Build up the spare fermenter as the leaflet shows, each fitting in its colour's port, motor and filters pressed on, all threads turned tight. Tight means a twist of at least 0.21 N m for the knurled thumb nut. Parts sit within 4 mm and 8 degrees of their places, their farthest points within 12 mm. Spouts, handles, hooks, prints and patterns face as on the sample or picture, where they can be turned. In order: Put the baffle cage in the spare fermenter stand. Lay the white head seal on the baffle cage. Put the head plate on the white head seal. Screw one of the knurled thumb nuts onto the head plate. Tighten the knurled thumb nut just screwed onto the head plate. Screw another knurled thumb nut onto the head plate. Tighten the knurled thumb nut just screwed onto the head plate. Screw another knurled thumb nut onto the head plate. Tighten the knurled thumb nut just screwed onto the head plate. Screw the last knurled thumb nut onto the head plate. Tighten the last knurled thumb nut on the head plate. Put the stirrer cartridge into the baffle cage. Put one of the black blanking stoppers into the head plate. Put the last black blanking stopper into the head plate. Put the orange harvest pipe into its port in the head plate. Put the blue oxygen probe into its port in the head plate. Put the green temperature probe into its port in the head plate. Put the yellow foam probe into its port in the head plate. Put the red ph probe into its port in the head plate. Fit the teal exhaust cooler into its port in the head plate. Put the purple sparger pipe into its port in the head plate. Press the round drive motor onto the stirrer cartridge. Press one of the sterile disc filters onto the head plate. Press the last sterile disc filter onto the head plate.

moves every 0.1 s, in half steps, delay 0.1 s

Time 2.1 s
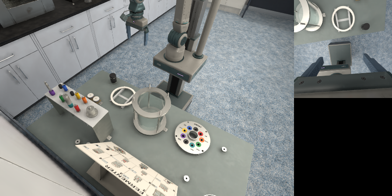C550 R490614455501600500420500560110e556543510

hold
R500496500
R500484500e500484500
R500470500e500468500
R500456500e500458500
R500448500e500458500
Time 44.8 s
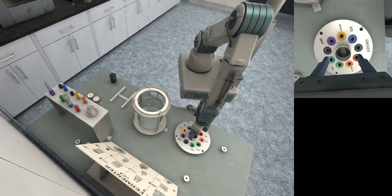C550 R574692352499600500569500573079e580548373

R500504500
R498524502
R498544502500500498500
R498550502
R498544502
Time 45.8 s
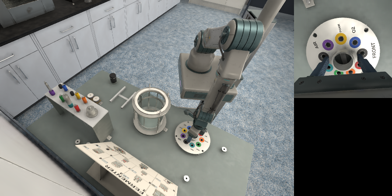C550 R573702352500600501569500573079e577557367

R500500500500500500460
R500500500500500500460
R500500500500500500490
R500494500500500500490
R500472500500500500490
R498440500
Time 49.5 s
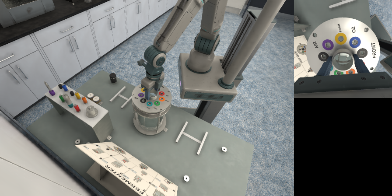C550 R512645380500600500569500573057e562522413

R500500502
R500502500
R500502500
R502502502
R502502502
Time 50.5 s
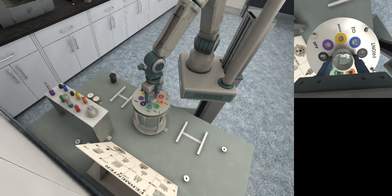C550 R512651380500600500569500573057e559525409

R502502502
R500502500
R500490502
R500490500
hold
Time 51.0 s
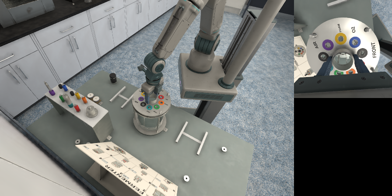C550 R512653380500600500569499573057e558525409

hold
hold
hold
R502500502500500500513
hold
R502500500
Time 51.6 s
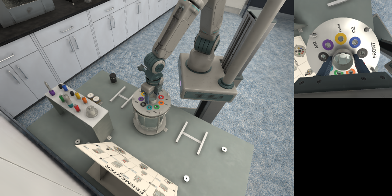C550 R512652380500600500569499573070e558525408

R500500500
R500498500
R500478502
R502452500
R507428493500496500500
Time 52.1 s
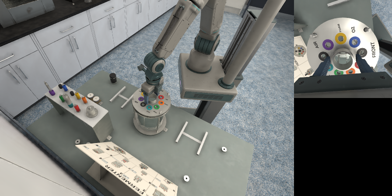C550 R512651380500600500569499573070e559525409

R512414479500488500472
R525432452500470500500
R540464426500454500500
R550492407500444500500
R551506403500442500500
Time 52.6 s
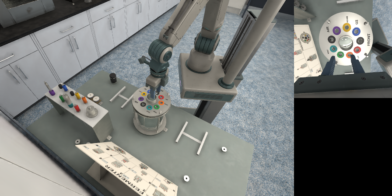C550 R517635371500600500553500585042e567520416

R551514405500442500500
R550524409500444500500
R548538413500448500500
R545554418500452500500
R542566424498454500500
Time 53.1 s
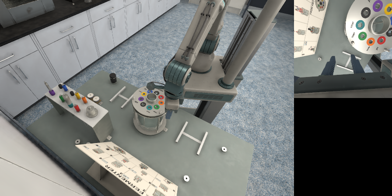C550 R529639346500600501505499600042e566525403

R538570428498456500500
R538572430500458500500
R538572432500458500500
R538572430498458500500
R538572430498458500500
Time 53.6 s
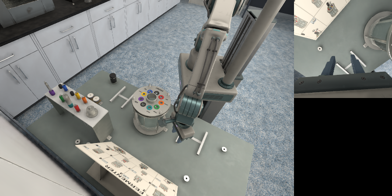C550 R540658327500600501465499594042e563538386

R538572430500458500500
R538572430500456500500
R538572432498458500500
R538572432498458500500
R535574435498460500500
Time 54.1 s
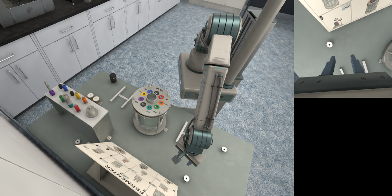C550 R549677309500600501432499573042e562557370

R531576441500464500500
R520568462500476500500
R510556483
R502532498498498502500
R500512500
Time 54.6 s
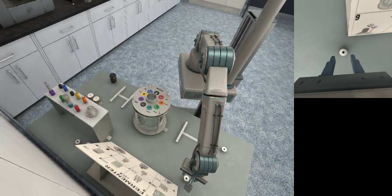C550 R556695296500600502415499553042e563577360

R500500500
hold
hold
hold
R498522500
R494546499
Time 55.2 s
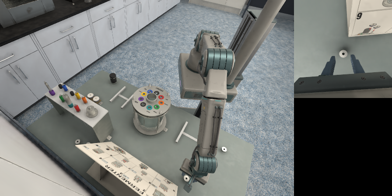C550 R556697296499600501415499553042e563578359

R496556500
R498548500
R500528502
hold
hold
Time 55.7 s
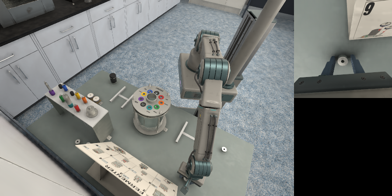C550 R555708296499600501415499553042e563587357

hold
R502500500498500498460
R502500500498500498460
R500498500500500500460
hold
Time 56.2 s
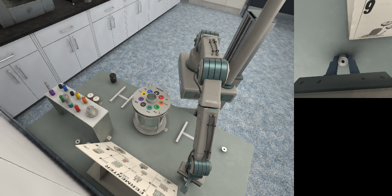C550 R555708296500600500415500553026e562586357

R500494500
R500472502
R500444504500498500500
R497418514500488500500
R493406531500474500500
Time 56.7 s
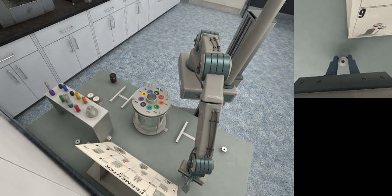C550 R555700297500600500415500552026e562582358

R486410555500456500500
R482422574502440500500
R479432586502430500500
R478436590502426500500
R480438592502424498500
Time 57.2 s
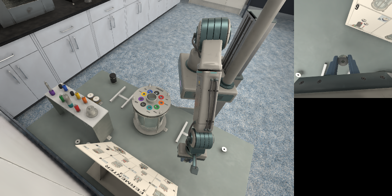C550 R551679314500600500400500506026e556558371

R480440592502424498500
R478440592500424500500
R478440592500424500500
R478438592502424500500
R478440592502424500500
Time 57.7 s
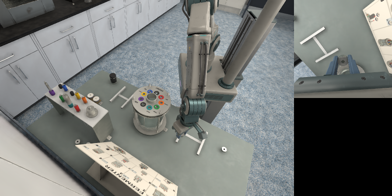C550 R546663338500600500419500441026e547540393

R478440592500424500500
R478440592500424500500
R478444592502424500500
R478450594502424500500
R478460594502422498500e522464591
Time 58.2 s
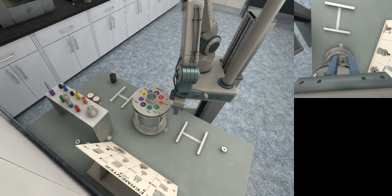C550 R540648362500600501475501403026e545527419

R478468594500422498500
R478476592500422500500
R479484586500428500500
R485506561502448500500
R492526533502470500500
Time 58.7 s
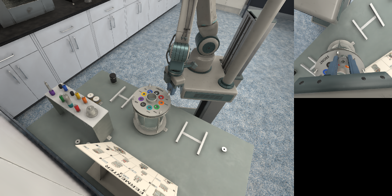C550 R535642385500600501540501408026e552519441

R497524512
R498508504500496500500
hold
hold
hold
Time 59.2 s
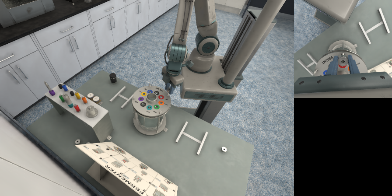C550 R534645388500600501548501413026e550520442

R500500500
R500502500
R500506500
R498510498
R498512498498500502500
R500510500
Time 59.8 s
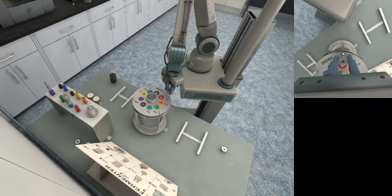C550 R534647388500600502548501412026e548521442

R502510500
R500510500
R500500500
hold
hold
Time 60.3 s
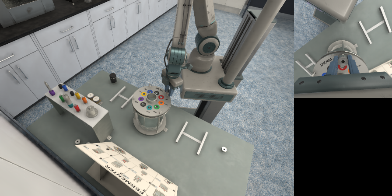C550 R534649388500600501548501412025e547521441

hold
hold
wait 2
R502502502
R502504502
hold
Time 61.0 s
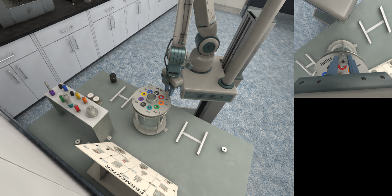C550 R534648388499600501548501412025e548521441

R498500502
R496500502
R494500499
R496500498
R496500496
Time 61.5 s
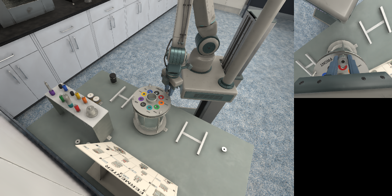C550 R534649388500600501548501412025e547521441

R499500494
R501500494
R500498496
R502498496
R504498500
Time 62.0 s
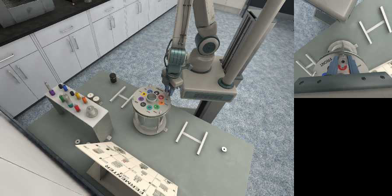C550 R534649388500600501548501412025e547521440

hold
R500500500
R498500500
hold
R498500500
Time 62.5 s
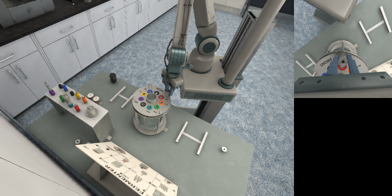C550 R534649388499600501548501412025e547521440

hold
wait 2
R500504500
R500510500
R500512500
R500510498
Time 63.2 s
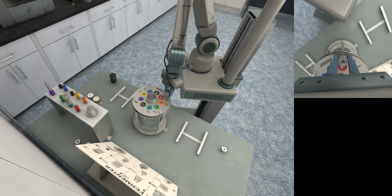C550 R534650388499600501548501412025e546522440

R500510500
R500510500
R500510498
R500500500
hold
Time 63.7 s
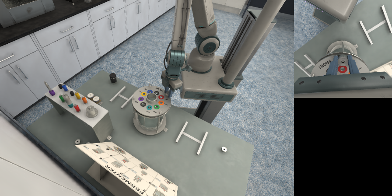C550 R534652388499600501548501412025e544523439

hold
hold
hold
hold
R500500498500544500504
R500500498500586500500
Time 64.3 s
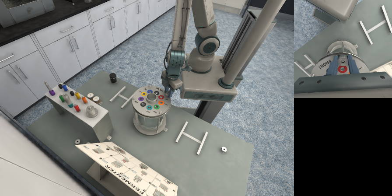C550 R534652388499600501548501412025e545523439

R500500498500606500500
R500500498500606500500
R498500498500608500500
R498500498500608500500
R498500498500608500500
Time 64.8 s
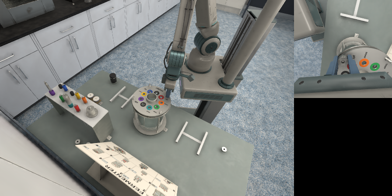C550 R534652388499600501463501407025e551520433

R498500498500606500500
R498500498500606500500
R498500498498608500500
R498500498498608500500
R498500498500606500500
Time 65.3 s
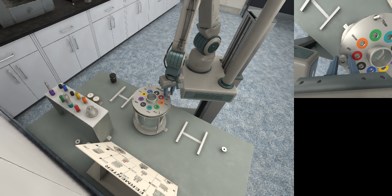C550 R534652388500600502403500477025e556519429

R500500498500606500500
R500500498500608500500
R500500498500608500500
R500500500498608502500
R500500500500606500500
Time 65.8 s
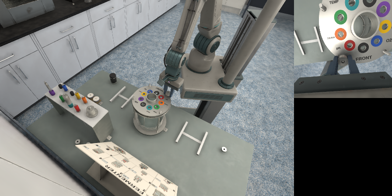C550 R534652388501600501426500567025e560519425

R500500500500606500500
R500500498500608500500
R500500498500608500500
R500500498500606500500
R500500498500606500500
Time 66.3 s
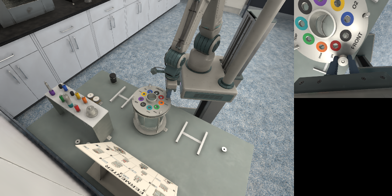C550 R534652388501600501514499599025e564518422

R500500498500608500500
R500500498500608500500
R500500498500606502500
R500500498500592502500
R500498498500518500500
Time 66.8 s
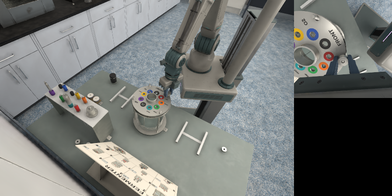C550 R534652388501600500589499545025e567518419

R500496498500444500512
R498496498500424500500
R500498500500442500500
R500500500500458500500
R500500500500462500500
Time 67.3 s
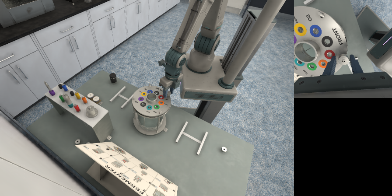C550 R534651387501600500577499564037e567518420

R500500500500462500500
R500500502500456500500
R500500502500432500500
R502500500500404500500
R500500500500390502500
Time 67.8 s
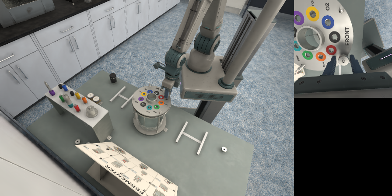C550 R534652388501600500543500590037e565518422

R500500500500388500500
R500500500500386500500
R500500500500386500500
R500500500500386500500
R500500500500386500500
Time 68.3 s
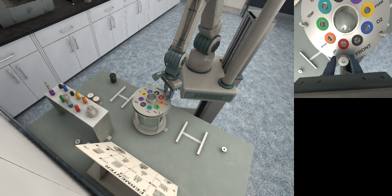C550 R534652387500600500446500584037e561518425

R500500500500386500500
R500500502500386500500
R500500500500386500500
R500500500500388500500
R500500500500388502500
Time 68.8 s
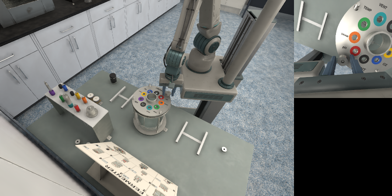C550 R534652388501600500400501497037e557519429

R500500500500386502500
R502500500500386500500
R500500500500386500500
R500500502500386500500e482506516
R500500502500386500500
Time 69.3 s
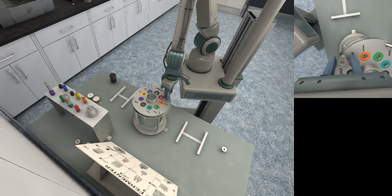C550 R534652387500600501451501413037e551520433

R500500500500388500500
R500500500500388500500
R500500500500386500500
R500500500500386500500
R500500500500386500500
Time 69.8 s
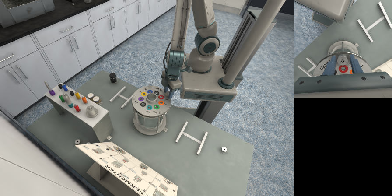C550 R534652388500600501550501413037e544523439

R500500500500394500500
R500500500500432500500
hold
hold
hold
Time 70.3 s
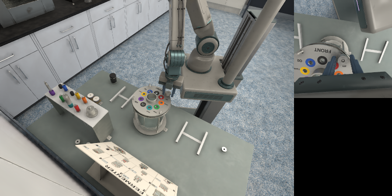C550 R534652388500600501594500467037e537527444

R500500502500544500483
R500500502500590500500
R502500500500610500500
R502500500498612500500
R502498500500612500493
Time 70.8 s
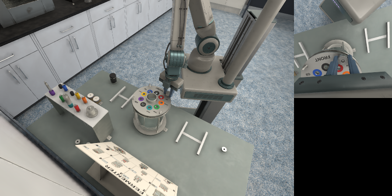C550 R534652388500600501566501425026e542524440

R502498500500610500504
R502498500500610500500
R502498500500610500500
R502498498500612500500
R502498498500612500500
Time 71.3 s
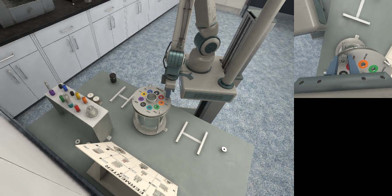C550 R534652388500600501473501404025e550521434

R502498498500610500500
R500498498500610500500
R500498498500610500500
R500498496500612500500
R500498496500612500500
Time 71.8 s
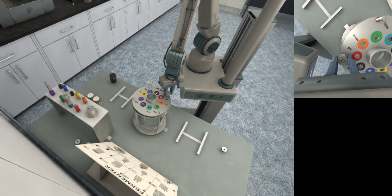C550 R534652388500600501404501471025e556519429

R500498496500610500500
R500498496500610500500
R498498496500610500500
R498498498500612500500
R498498498500606502500
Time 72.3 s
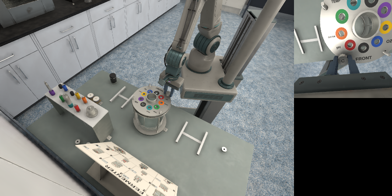C550 R534652388501600501424500565025e560519426

R498498498500582502500
R498498498500554500500
R498498498500540500500
R498498498500536500500
R498498498500536500500
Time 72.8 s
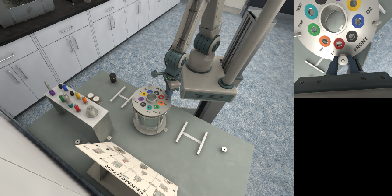C550 R535652388501600501482499598025e563518423

R498498500500540500500
R498498500500566500500
R498498500500594500500
R498498500500608500500
R498498500500610500500
